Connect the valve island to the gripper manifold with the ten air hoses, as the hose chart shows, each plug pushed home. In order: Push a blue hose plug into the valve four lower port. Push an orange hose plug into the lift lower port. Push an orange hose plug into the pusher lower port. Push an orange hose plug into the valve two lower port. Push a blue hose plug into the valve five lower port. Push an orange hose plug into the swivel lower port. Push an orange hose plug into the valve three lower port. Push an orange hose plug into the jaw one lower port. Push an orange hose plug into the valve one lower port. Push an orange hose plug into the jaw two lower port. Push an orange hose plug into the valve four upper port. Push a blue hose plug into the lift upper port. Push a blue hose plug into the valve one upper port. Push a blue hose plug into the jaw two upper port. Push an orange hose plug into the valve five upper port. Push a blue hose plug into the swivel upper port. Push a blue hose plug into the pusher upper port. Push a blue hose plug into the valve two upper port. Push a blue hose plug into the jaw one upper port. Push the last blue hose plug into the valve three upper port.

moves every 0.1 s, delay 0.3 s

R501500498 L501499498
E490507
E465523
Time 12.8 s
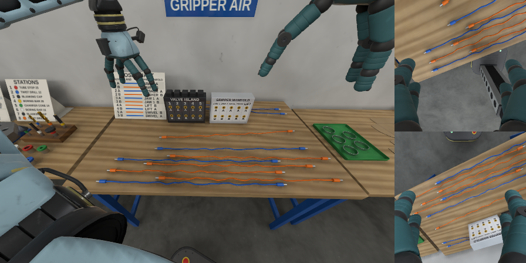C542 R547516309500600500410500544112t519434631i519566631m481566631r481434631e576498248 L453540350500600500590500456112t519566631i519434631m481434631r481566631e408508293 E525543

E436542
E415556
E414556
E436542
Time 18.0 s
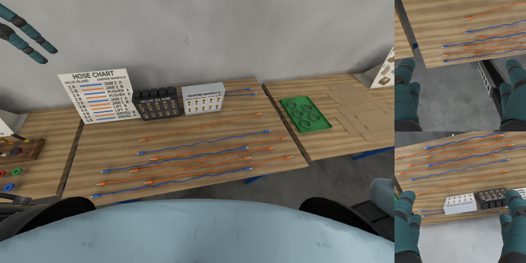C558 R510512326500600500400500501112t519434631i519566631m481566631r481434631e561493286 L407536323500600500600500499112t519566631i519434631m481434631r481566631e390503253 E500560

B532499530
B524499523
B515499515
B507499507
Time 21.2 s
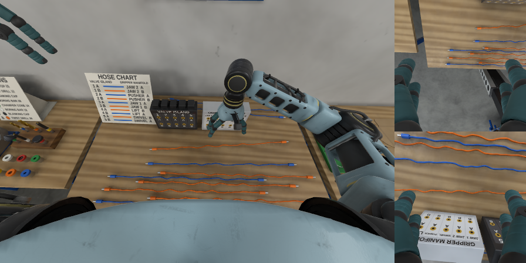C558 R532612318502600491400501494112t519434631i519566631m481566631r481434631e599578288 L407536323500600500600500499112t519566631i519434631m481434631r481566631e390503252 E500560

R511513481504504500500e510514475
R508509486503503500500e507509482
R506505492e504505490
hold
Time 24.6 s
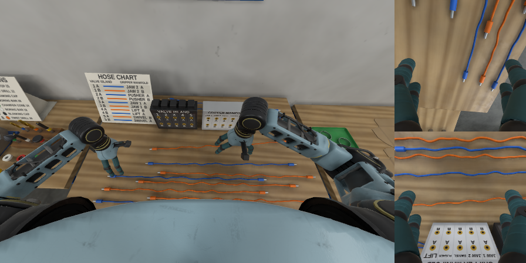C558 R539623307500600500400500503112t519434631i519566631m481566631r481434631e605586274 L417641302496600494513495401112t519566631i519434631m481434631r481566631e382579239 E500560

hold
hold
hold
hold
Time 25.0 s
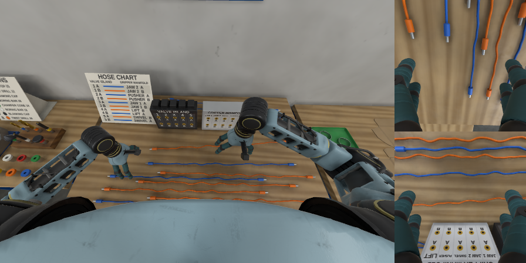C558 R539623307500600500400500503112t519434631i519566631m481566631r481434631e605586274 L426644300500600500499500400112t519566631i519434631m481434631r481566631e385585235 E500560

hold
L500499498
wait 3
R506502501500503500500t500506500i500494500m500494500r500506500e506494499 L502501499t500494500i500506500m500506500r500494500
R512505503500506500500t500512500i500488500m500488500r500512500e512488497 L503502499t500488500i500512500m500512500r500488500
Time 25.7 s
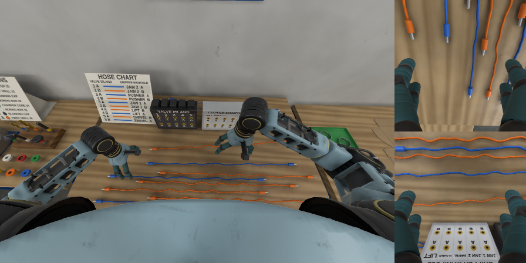C558 R539623307500600500400500503112t519434631i519566631m481566631r481434631e605586274 L426644300500600500499500400112t519566631i519434631m481434631r481566631e385585235 E500560

R521509506500510500500t500511500i500489500m500489500r500511500e518485491 L505503500t500488500i500512500m500512500r500488500
R529512508501513500500t500511500i500489500m500489500r500511500 L506503501t500489500i500511500m500511500r500489500
R535515510501516500500t500511500i500489500m500489500r500511500 L507504501t500489500i500511500m500511500r500489500
R538516512500518500500t500511500i500489500m500489500r500511500 L507505502t500489500i500511500m500511500r500489500
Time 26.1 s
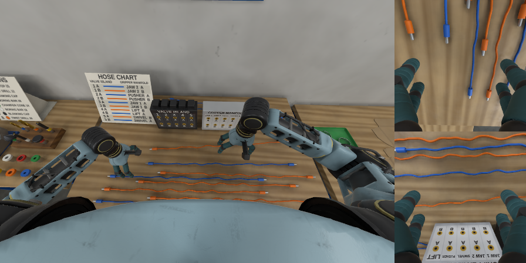C558 R542624308500600500400500509095t519445631i519556632m481556632r481444632e609584273 L426645300500600500499500400095t519555631i519444631m481444631r481556631e386586236 E500560

R539517513500519500500t500511500i500489500m500490500r500510500 L508507502t500489500i500511500m500511500r500489500
R540517513500520499500t500511500i500490500m500490500r500510500 L508507502t500489500i500511500m500511500r500489500
R540517513501520499500t500511500i500489500m500489500r500511500 L509508503t500489500i500511500m500511500r500489500
R540517513501520499500t500512500i500489500m500489500r500511500 L510509503t500488500i500511500m500511500r500489500
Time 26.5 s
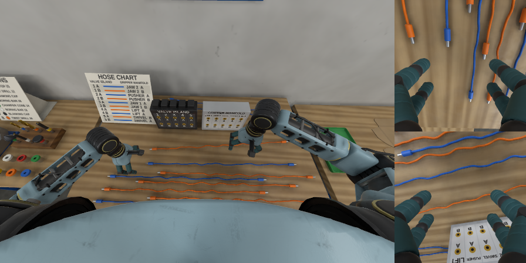C558 R553630312499600500404500528070t519458631i519544632m481544632r481456632e615579266 L428647301500600500499500400070t519542631i519456631m481456631r481544631e387588237 E500560

R540517514501519500500t500512499i500489499m500489499r500511499e509493485 L511510503t500488500i500512500m500512500r500488500
R540517514500519500500t500512499i500488499m500488499r500512499 L512511503t500488500i500512500m500512500r500488500
R540517514500519500500t500506500i500488500m500487500r500513500 L512511504t500494500i500512500m500512500r500488500
R541517514500519499500t500505500i500495500m500495500r500505500 L512511504t500496499i500506499m500506499r500494499
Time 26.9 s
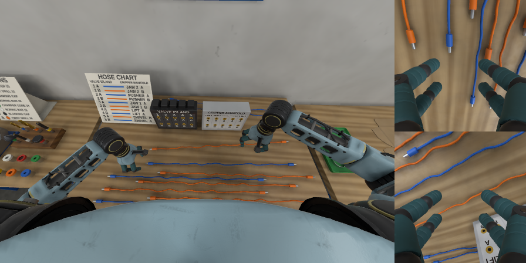C558 R567635316500600500413500549043t519473631i519531631m481532631r481468632e619576261 L432650302500600500499500400042t519527632i519469632m481469632r481531632e389591239 E500560

R540517514501519499500t500502500i500495500m500495500r500505500 L513511504t500498499
R540517514501520499500t500503499i500495499m500496499r500505499 L513511504t500494499i500506498m500507498r500494498
R540517514501520499500t500508497i500488496m500488496r500512496 L513511504t500501500i500501500m500501500r500499500
R541517514501520500500t500502500i500496499m500496499r500504499 L512511504t500497499i500507498m500507498r500493498
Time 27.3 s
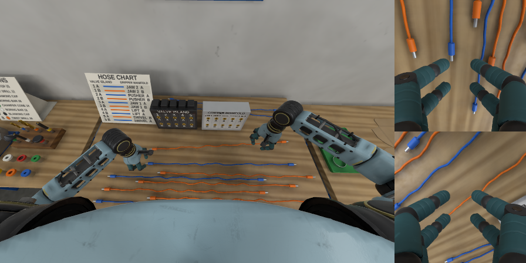C558 R578641321500600499423500564026t519480631i519522631m481522631r481478631e620575258 L435653303500600499499499400025t519520631i519479631m481479631r481521631e392594240 E500560

R540517514501519500500t500498501i500502501m500501501r500498501 L512511504t500502501i500500501m500499501r500500501
R541517515500519500500 L511512504i500499501r500501501
R540517515500519499500 L510512503
R540517515500519499500 L508513502
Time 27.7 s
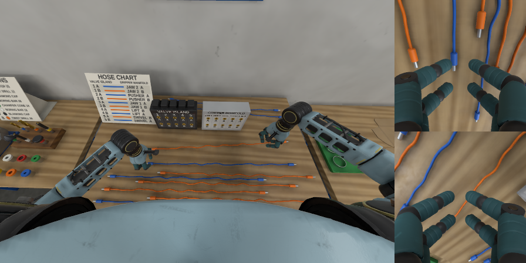C558 R593647326500600500442500582016t519484630i519516630m481516630r481484630e621574257 L440658305500600500499500400018t519517630i519483630m481483630r481517630e396598243 E500560

R540517515501519499500 L506512501
R541517515501519499500m500501500 L504512501
R541517515501520499500 L503511500
R540517515501519499500 L502510500
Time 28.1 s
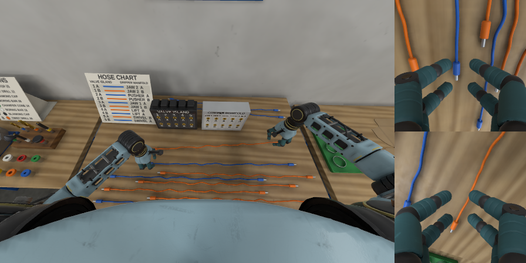C558 R607653331500600499461501592021t519481631i519519631m481518631r481481631e619577259 L443662306500600500499500400022t519519631i519481631m481481631r481519631e399601244 E500560

R537520514501518499500 L501509499
R532523512501515499500 L500508499
R521524508500511499500 L500507499
R511522504 L499505499
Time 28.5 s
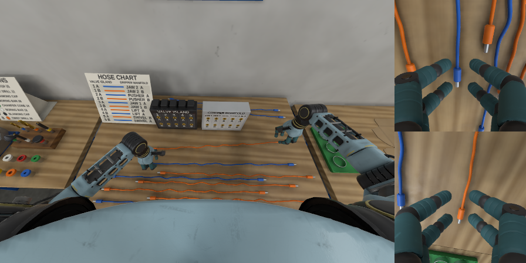C558 R621660336499600499483500598022t519481631i519519631m481519631r481481631e615581264 L444665307500600500499500400022t519519631i519481631m481481631r481519631e400602244 E500560

R504516501 L499503499
hold
R499502499501500499500
hold
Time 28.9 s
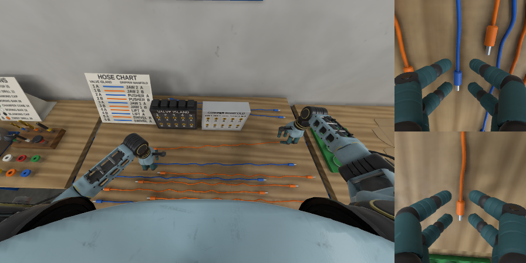C558 R626667338500600499492501600022t519481631i519519631m481519631r481481631e610584269 L444667307500600500499500400022t519519631i519481631m481481631r481519631e401602244 E500560

R499499499
hold
hold
hold
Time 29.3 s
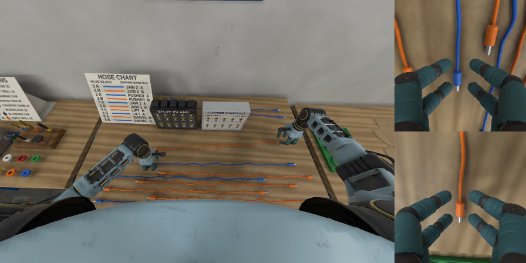C558 R626668339500600500492500600022t519481631i519519631m481519631r481481631e610584269 L444668307500600500499500400022t519519631i519481631m481481631r481519631e401602244 E500560

R498499500 L499500499
hold
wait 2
R500509498500502500500 L499510501500501499500
R501519498500503500500 L499520503
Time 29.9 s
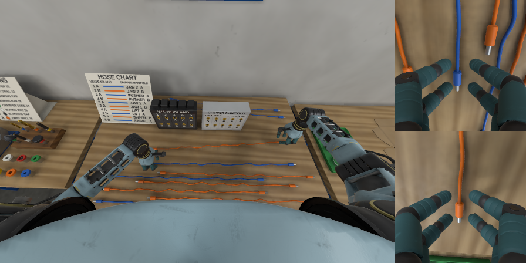C558 R626668339500600500492500600022t519481631i519519631m481519631r481481631e610584269 L444668307500600500499500400022t519519631i519481631m481481631r481519631e401602244 E500560

R501525498500503500500 L500526503
R500524499 L499525502
R500516499 L500517501
hold
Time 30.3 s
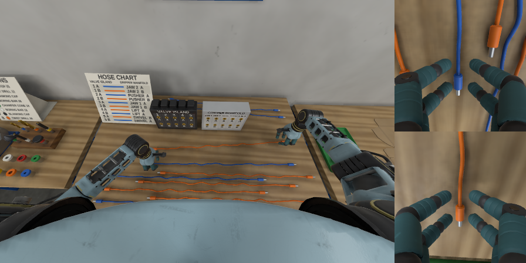C558 R626673339500600500495500600022t519481631i519519631m481519631r481481631e607586272 L444673307500600499499499400022t519519631i519481631m481481631r481519631e402603245 E500560

hold
hold
hold
Rt500504500i500496500m500496500r500504500 Lt500495500i500505500m500505500r500495500
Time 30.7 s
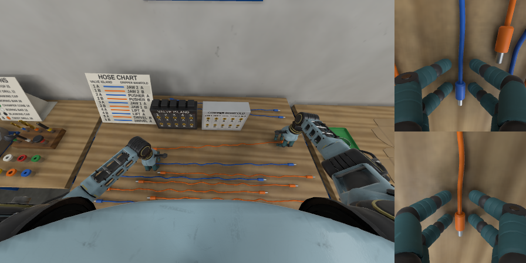C558 R627676340500600500495500600021t519482631i519519631m481519631r481482631e605587275 L444676309501600500499500400022t519519631i519481631m481481631r481519631e404604246 E500560

hold
Rm500496500 Lt500494500i500505500
Rt500504500i500495500m500496500r500504500 Lt500494500i500505500m500505500r500495500
Rt500504500m500496500r500504500 Lt500494500i500505500m500505500r500495500
Rt500504500i500495500m500495500r500504500 Lm500505500r500495500
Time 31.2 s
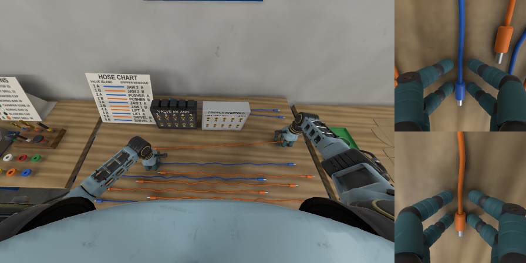C558 R627676340500600500495500600017t519485631i519518631m481516631r481484631e605587275 L444676309501600500498500400015t519516631i519485631m481483631r481515631e404604246 E500560

Ri500501500m500498500r500502500 L499505499500500501500t500496498i500506498m500507498r500493498
Rt500507497i500488495m500487495r500513495 Lt500489494i500518491m500520491r500480491
Rt500516492i500474487m500473486r500527486 L499505499500500500500t500486493i500522488m500524488r500476488
Rt500521488i500467480m500465478r500535478 Li500521489m500523489
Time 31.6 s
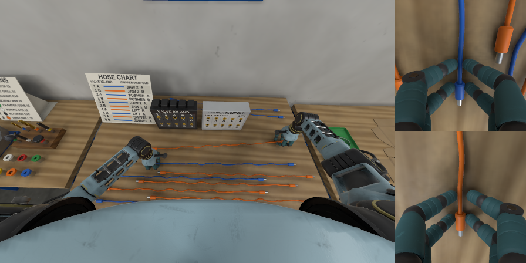C558 R627676340500600500495500600010t519489631i519515631m481514631r481485631e605587275 L444676309500600500498500400005t518510631i519489631m481485631r481514631e404604246 E500560

R499502498t500519489r500533479 L499502500t500482491i500526485m500528485r500471485
R497494498 L500494501500501499500i500527484m500530484r500470484
R494486497499497500500 L502482503500503500500t500481490r500470483
R485477495500492500500 L507467509500507500500m500529484
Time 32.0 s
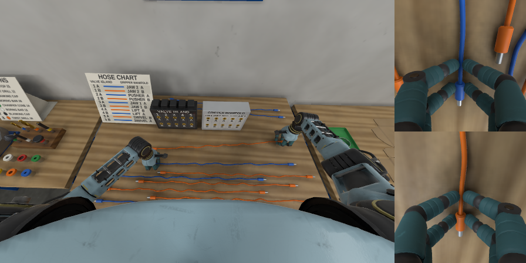C558 R627676340501600500495500600003t519492629i519511629m481512630r481488630e605587275 L444676308500600500498500400003t518510630i519491630m481487630r481512630e404604246 E500560

R474473492500486500500 L512455514501511500500t500482491i500526485m500528484r500472484
R466473489500482500500i500470482 L516448518500515500500i500525485m500528485
R462474488500480501500r500532480 L518446521500517500500t500483492i500525486m500527486r500473485
R460476489500479501500m500467480 L520447523500520500500i500524486
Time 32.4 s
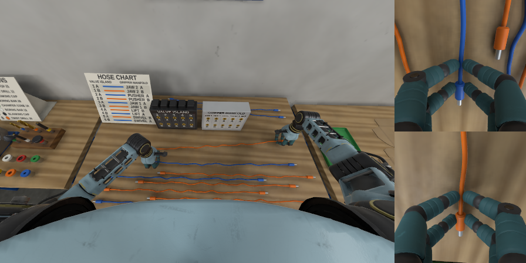C559 R624672338501600500490500600003t519492629i519511629m481512630r481488630e608586270 L445670309500600500494500400002t518510630i519491630m481487631r481512631e403604245 E500560

R459479489499478501500i500471482e512489491 L521450523500521500500m500526486
R459482490499478500500 L522458520500523500500t500484492i500524487r500474486
R460485489499478500500 L523467517500523500500i500523487
R460489489500478501500 L523479513500524500500m500525487r500475487
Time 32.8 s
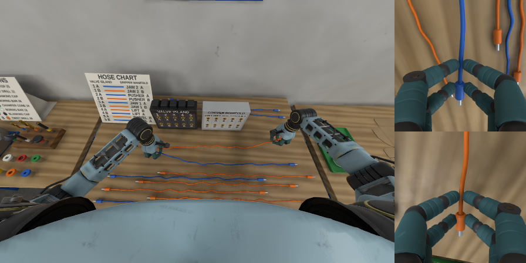C558 R610663335501600501466500594003t519492629i519511629m481512630r481488630e615582262 L452650318500600501471500404002t518510630i519491630m481487631r481512631e405603258 E500560

R461492489500478501500 L523490510500524500500i500523488
R461495489500477501500 L522501507500524500500t500485493
R461496489499478500500 L522508504500524500500i500522488
R461497490500478500500 L522513503500523500500
